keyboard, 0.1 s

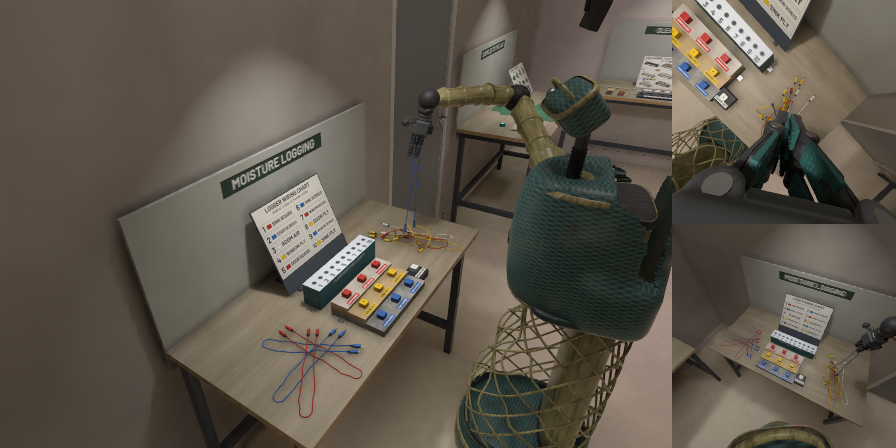R 298 707 1735, -22 98 1, 9 1 100, 2. Base. Camera 1166, -2 52 86, 100 5 0

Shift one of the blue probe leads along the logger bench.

> x1
